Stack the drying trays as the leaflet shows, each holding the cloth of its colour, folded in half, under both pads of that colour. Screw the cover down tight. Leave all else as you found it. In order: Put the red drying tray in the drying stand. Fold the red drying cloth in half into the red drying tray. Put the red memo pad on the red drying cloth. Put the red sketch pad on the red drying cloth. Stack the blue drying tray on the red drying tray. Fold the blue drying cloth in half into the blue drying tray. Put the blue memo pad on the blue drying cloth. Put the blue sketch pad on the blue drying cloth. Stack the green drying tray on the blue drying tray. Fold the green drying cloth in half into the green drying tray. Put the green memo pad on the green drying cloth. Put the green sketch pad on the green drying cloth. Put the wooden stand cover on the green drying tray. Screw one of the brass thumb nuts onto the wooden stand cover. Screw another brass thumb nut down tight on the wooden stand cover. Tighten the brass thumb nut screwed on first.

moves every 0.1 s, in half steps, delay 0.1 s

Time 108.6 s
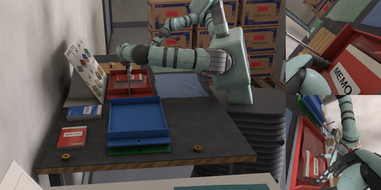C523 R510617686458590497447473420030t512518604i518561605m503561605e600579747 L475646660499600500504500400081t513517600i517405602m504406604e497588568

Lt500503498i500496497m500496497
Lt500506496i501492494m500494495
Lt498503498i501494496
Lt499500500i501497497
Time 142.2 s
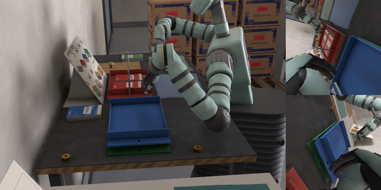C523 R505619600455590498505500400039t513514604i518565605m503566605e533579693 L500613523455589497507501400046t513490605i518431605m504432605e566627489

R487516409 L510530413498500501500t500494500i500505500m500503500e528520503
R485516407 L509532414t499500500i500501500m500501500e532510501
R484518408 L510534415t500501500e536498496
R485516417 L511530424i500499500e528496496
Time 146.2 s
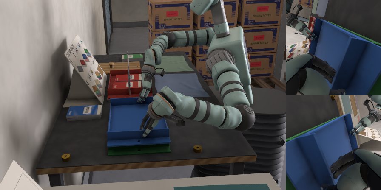C523 R493638564455589497507501400021t513523604i518555605m503558605e530593658 L498638490455589497508500400021t513476604i518444605m503441605e582623486

Rt500498501
Rm500501500
Li500499500
Rt500503500i500497500m500496500 Lt500497500i500504500m500503500
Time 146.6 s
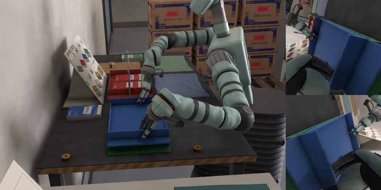C523 R492639564454589497507501400024t513521604i518558605m503558605e530594658 L498639490455589497507500400023t513478605i518443606m504442605e582623486

Rt500505500i500495500m500495500 Lt500495500i500506500m500505500
Rt500505500i500495500m500495500 Lt500495500i500506500m500505500
Rt500504500i500495500m500494500 Lt500495500i500507500m500506500
Rt500504500i500495500m500494500 Lt500495500i500507500m500506500
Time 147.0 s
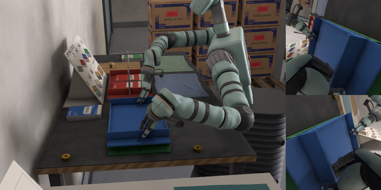C523 R492639564454589497507501400013t513526604i518552605m503552606e530594658 L498639490455589497507500400012t513473605i518449606m504448606e582623486

Rt500504500i500495500m500494500 Lt500495500i500507500m500506500
Rt500504500i500495500m500494500 Lt500495500i500507499m500506500
R503498501t500504500i500495500m500494500 Lt500495500i500502499m500506500
Rt500505500i500494500m500499499 Lt500494498i500507498m500502499
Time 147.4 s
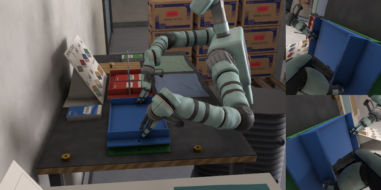C523 R492639564454589497507500400004t513530605i518547606m503546607e530594658 L498639490455589497507500400003t513470605i518454606m504454607e582623486

Rt500506498i500496498m500496498 Lt502481492i499515494m500506496
Rt502519492i499488494m501492496 Lt504471484i498523489m501510493
Rt504529484i498482489m501488493 Lt504469482i496524487m501511493
Rt504530483i498480489m501488493 Lm500510494
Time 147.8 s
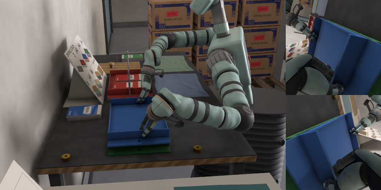C523 R492639564454589497507501400000t513532604i518545605m504545606e530594658 L498639490455589497507500400000t513468604i518455606m505455605e582623486

R504496502 Lt504470483
hold
hold
R504492502 L503492501
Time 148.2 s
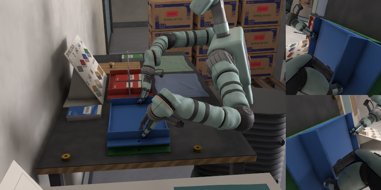C523 R492639564454589497507500400000t514532604i518545605m507545605e530594658 L498639490455589497507500400000t513468604i518456606m502455605e582623486

R504488502 L503486501
R502482503 L504480502
R504478502 L504478502
R504476502t504529484m497487493 L504476502
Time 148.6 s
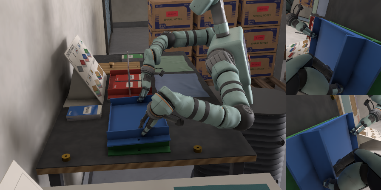C523 R492636564455589497507501400000t514532604i518545605m507545605e530592658 L498636490455589497507500400000t512468604i518456606m502455605e582621485

R504476502 L503476501
R504480502 L503480501
R504484502m501488494 L503484501
R504488502
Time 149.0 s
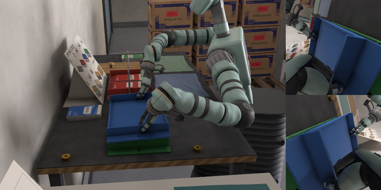C523 R492633564455589497507501400000t513533604i517545605m504545606e530590658 L498633490455589497507500400000t513468604i518456606m502455605e581619485

hold
Rm497487492
hold
R502494503 L504494502
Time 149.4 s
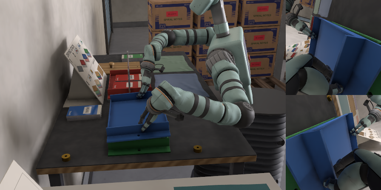C523 R493632564455589497507500400000t513533604i517545605m502545605e530590658 L498633490455589497507500400000t512468604i518456606m502455605e581619485

R503488505m502489495 L503488505
R503482508499500503500 L503480508
R500472512 L502470511499500503500
R498462516499498503500 L501462516
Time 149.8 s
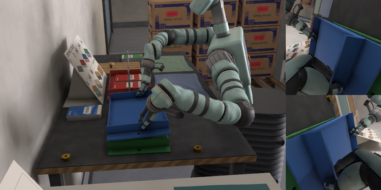C523 R492630565454589497507500400000t513533604i517545605m503545606e530589659 L497630491454589497507500400000t512468604i518456606m502455605e581617484

R499454520499498503500m501488493e500476514 L500454522498498504500
R498450523499500506500e499472517 L498448523499498506500
R496448527e500476519 L500446526499500506500
R496452531499500503500e501480523 L500448529500500504500
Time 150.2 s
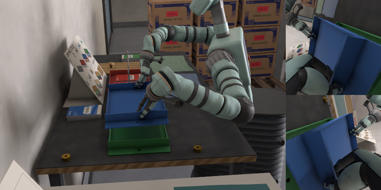C523 R491620570451587496508500400000t512533604i517545605m501545606e530583664 L496620496452588496508500400000t512468604i518456606m502455605e580613483

R498452534499500503500e501478523 L498452534
R498456537499500503500 L498456537499500503500
R496456538499500503500 L496456538
R495458541 L497458540499500503500
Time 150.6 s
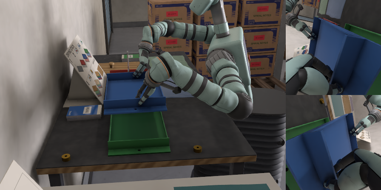C523 R489611577450586495509500400000t512532604i517545605m501545606e530579671 L495611503451587496508500400000t512468604i518456606m502455605e578608483

R495462544 L497460543
R496466545501500502500 L496466545499500503500
R496472553 L496472553
R496480560 L497478559
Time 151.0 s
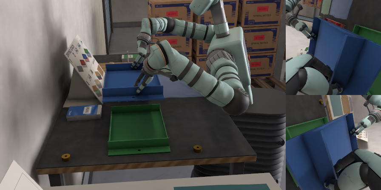C523 R487604587449586496509500400000t512532604i517545605m501545606e531576680 L493604513450586495508499400000t513468604i518456606m502455605e574604482

R494488565498502501500 L496486564501500502500
R494492568 L494492568
R493494571 L495494570
R494494573 L496494572
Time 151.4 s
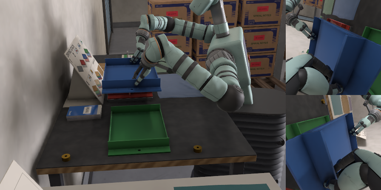C523 R485603602449586495508499400000t512533604i517545605m501545606e533578692 L491603528449586495508499400000t513468604i518456606m502455605e569601483

R495496574 L495496574
R497496576 L497496576
R498496578501500502500e521510555 L498496578499500503500
R498496578e524508551 L498496578
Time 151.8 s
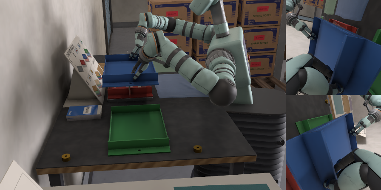C523 R484603619448585495509500400000t512533604i517545605m501545606e537581705 L489603545449586495509499400000t512468604i518456606m502455605e563596484

R497496576e524512549 L498496578501502502500
R497496576501502502500e525512546 L498496575
R497498576e526516545 L498498575
R495496577e526516540 L497496576500500504500
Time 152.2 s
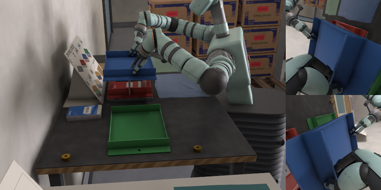C523 R482603635447585496508500400000t512533604i517545605m501545606e543584716 L488603562449586495508499400000t513468604i518456606m502455605e555586487

R498496578e528514539 L498496578
R498498578e529512538 L498498578
R498498578499502503500e530512535 L497496576
R497498576e531512533 L497496576
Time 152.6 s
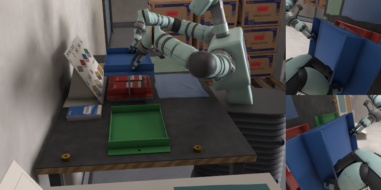C523 R481604653447585496508500400000t512532604i517545605m501545606e550586725 L486603579448585495508499400000t513468604i518456606m502455605e546572495

R497496576 L497496576
R497498576t504529484i499481490m503488493 L497498573
R497498569 L497498569499502503500
R497500562 L497498562t504470483i498524486
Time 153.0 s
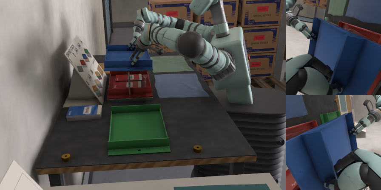C523 R479604669447584495508500400000t512532604i517545605m501545605e556588731 L485604595447585495508499400000t513468604i518456606m502455605e539559507

R499500553 L497500552
R499500543 L500502540501500502500
R502502532 L501502531
R501502523 L501502523
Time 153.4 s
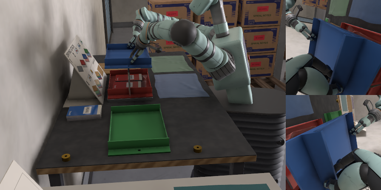C523 R478606679447584495508500400000t512532604i518545605m501545605e559590734 L484605605447585496507499400000t512468604i518455606m502455605e535553517

R501500516 L500500514
R501498509 L500498507
R502496503
L503496498
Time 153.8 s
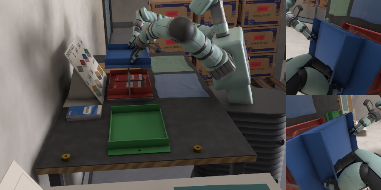C523 R478606681447584496508500400000t512532604i518545605m501545605e560591735 L484606607447585496507500400000t512467604i518455606m502455605e534552519

hold
hold
R504496500 L503496498500500500500
R506498498500502500500
R508498497501502497500 L502498496499500498500
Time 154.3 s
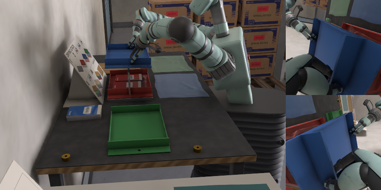C523 R478606681447584496508500400000t512532604i518545605m501545605e560591735 L484606607447585496507500400000t512468604i518455606m502455605e534552519

R508498497501502497500 L502498496500502496500
R506498498501502497500 L503498498
Rt504529484m503487492 L505498497
R504496500 L505498497500500500500
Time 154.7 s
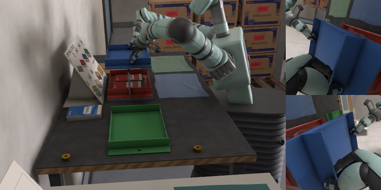C523 R479607681449586497506500400000t512532604i518545605m501545605e560590735 L484607607449586496506500400000t512468604i518455606m502455605e534553519

hold
Rm499488493
hold
hold
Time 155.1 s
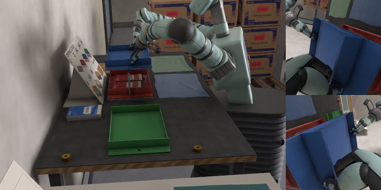C523 R479607681449586497506500400000t512532604i518545605m502545605e560590735 L484607607449586497506500400000t512467604i518455606m502455605e534553519

hold
hold
R503494501500500500500 L504496500
Rm504487492
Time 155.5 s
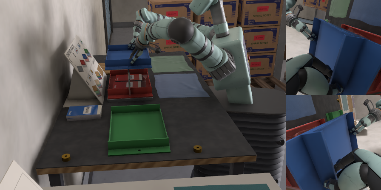C523 R479607681449586497507500400000t512533604i518545605m501545605e560590735 L484607607449586497506500400000t512467604i518455606m502455605e534553519

R501496502 L504496500500498500500
R501498502 L504498500
R503500501 L504500500
R503502501 L504502500
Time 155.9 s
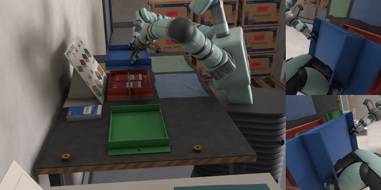C523 R479608681449586497507500400000t512532604i518545605m501545605e560591735 L484607607450586496507500400000t512467604i518455606m502455605e534553519

R503504501 L503504498
R503504498 L503504498
R502502499 L503504498i498525486m502511494
R503502501 L504504500
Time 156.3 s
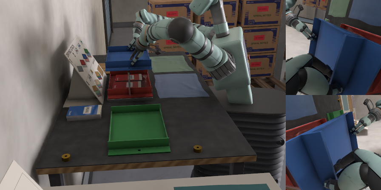C523 R479609681449586497507500400000t512532604i518545605m501545605e560592735 L484609607450586496507500400000t512467604i518455606m502455605e533553519

R504504500 L504504500
R504504500 L503504498
R503504501 L503504498t504470483m503512493
R503502501 L504504500
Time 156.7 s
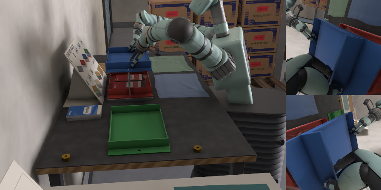C523 R479611681449586497507500400000t512532604i518545605m501545605e560593735 L484611607450586496507500400000t512468604i518455606m501455605e533553520

R503502501 L504502500m502511494
L503500498m500509495
hold
Lm502511494
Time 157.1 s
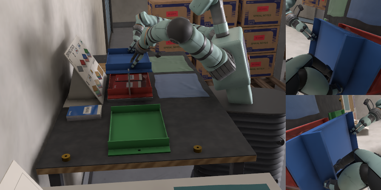C523 R479613681449586497507500400000t512532604i518545605m501545605e560593735 L484612607450586496507500400000t512467604i518455606m502455605e533553520

Rm504486492
hold
R504496500 L504498500m500509496
R504500500 L506502498e492508503
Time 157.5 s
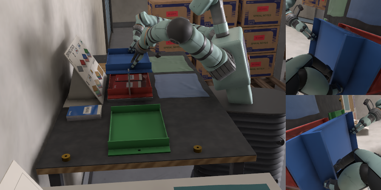C523 R479613681449586497507500400000t512532604i518545605m502545605e560593735 L484612607450586496507500400000t512467604i518455606m505455605e533553520

R503504498 L506504498
R502506499 L503506498
R503506501 L503506498
R504506500 L504508500
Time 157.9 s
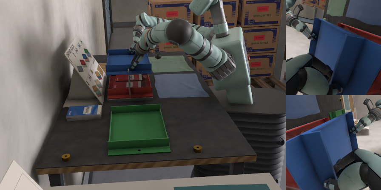C523 R479615681449586497507500400000t512532604i518545605m502545605e561595735 L484614607450586496507500400000t512467604i518455606m504454605e532554520

R504506500 L504508500
R503506501e499502498 L504508500
R503506501e499502498 L504508500
R503506501e496506498 L504506500
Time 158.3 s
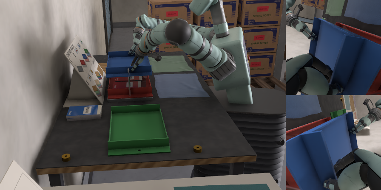C523 R479617681449586497507500400000t512532604i518545605m502545605e561595736 L484617607449586496507500400000t512467604i518455606m504455605e531554520

R504508500e496508498 L504508500
R504506500e496508498 L504508500
R503506501e496508498 L506506498
R503506501e496508498 L506506498
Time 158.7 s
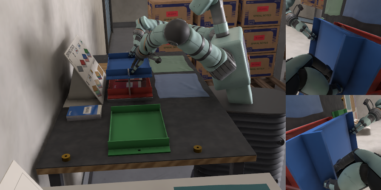C523 R479620681449586497507500400000t512532604i518545605m502545605e561597736 L484619607449586496507500400000t512467604i518455606m504454605e530555521

R503506501e496506498 L504506500
R503506501e496506498 L504508500
R504506500e496508498 L504508500
R504506500e496508498 L503508498t505470484m500509495
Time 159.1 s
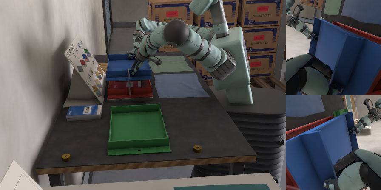C523 R479622681449586497507500400000t512532604i518545605m502545605e561598736 L484622607449586496507500400000t512467604i518455606m504454605e530555521

R503506501e496508498 L503506498
R503506501e496508498 L506506498
R503506501e495508496 L506508498
R503506501e498506497 L504508500
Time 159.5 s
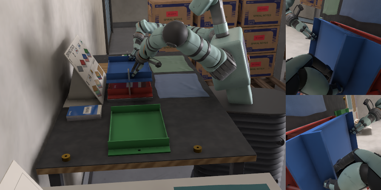C523 R479625681449586497507500400000t512532604i518545605m502545605e562599736 L484624607449586496507500400000t513467604i518455606m505455605e529556522

R503506501e496506498 L504508500
R503508501e496508498 L504508500
R503508501e496508498 L506508498
R503506501 L506506498
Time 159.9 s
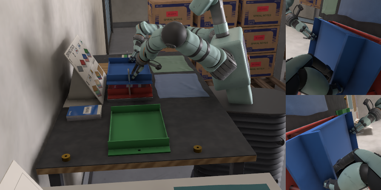C523 R479627681449586497507500400000t512532604i518545605m502545605e562600736 L484627607449586496507500400000t513467604i518455606m505455605e528557522

R503506501 L506506498
R503506501i499480489m502487493 L504506500
R503506501 L504508500
R503506501 L506508498
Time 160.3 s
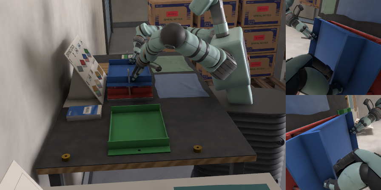C523 R479630681449586497507500400000t512532604i517545605m503545605e562602736 L484629607449586496507500400000t513467604i518455606m505455605e527558522

R503506501 L506506498
R503506501 L504508500
R503506501 L504508500
R503506501 L504508500
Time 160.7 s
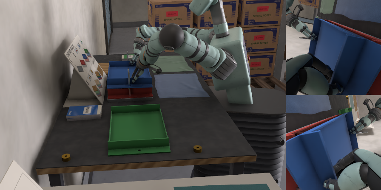C523 R479632681449586497507500400000t512532604i517545605m503545605e562603736 L484632607449586496507500400000t513468604i518455606m505455605e526559523

R503506501 L506508498t506470483
R503506501 L506508498
R503506501 L504508500
R503506501 L504506500
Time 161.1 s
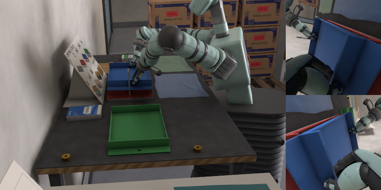C523 R479635681449586497507500400000t512533604i517545605m503545605e562605736 L484634607449586496507500400000t513468604i518455606m505455605e525561523

R503502501 L506502498
hold
R503496501 L504494500
hold
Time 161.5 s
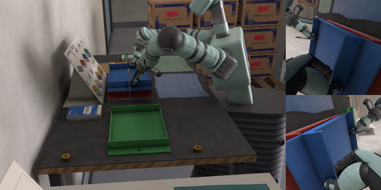C523 R479635681449586496507500400000t512533604i517545605m503545605e562605736 L484635607449586496507500400000t513467604i518455606m505455605e524561523

R503496501 L504496500
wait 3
L503494501
hold
L504496500
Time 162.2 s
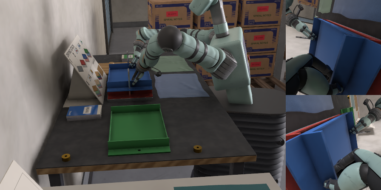C523 R479635681449586497507500400000t512532604i517545605m503545605e562605736 L484635607449586496507500400000t513468604i518455606m505455605e525560523

hold
L503494501
L503494501
hold
hold
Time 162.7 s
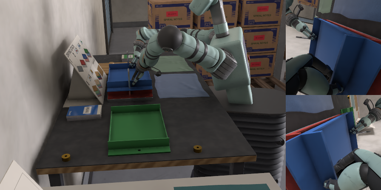C523 R479635681449586497507500400000t512532604i517545605m503545605e562605736 L484634607449586496507500400000t513468604i518455606m505455605e525560524

R502498499t504523489i500485493m501490495 L503498498t504477489i498519491m499507496
Rt501508497i500495498m500497498 Lt501492497i499507498m500502499
Rt500499500i500501500m500501500 Lt500501500i499500500m501500500
Rt500499500i500501500m500501500 L503496501t500501500i500499500m501499500
Rt500499500i500501500m500501500 Lt500501500i500498500m500498500
Rt500498500i500502500m500502500 Lt500501499i500498499m500498499
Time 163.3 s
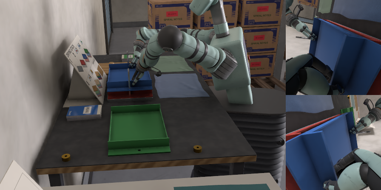C523 R479635681449586497507500400004t512530604i516547605m503547606e562605736 L484634607449586496507500400004t513470604i518453606m505453606e524560524

Rt500495500i500506500m500507500 Lt500505500i500493499m500495500
Rt501489500i500511500m500512500 Lt500511500i500488499m500490500
Rt501492500i501509500m501509499 Lt500509500i500490500m499491500
Ri501506500 Lt500505500
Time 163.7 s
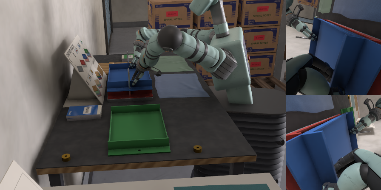C523 R479635681449586497507500400020t512523604i516555605m503556606e562605736 L484634607449586496507500400019t513477604i518445605m505446605e524560524

Lm499497500
hold
hold
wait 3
R503496498500498500500 L502498499
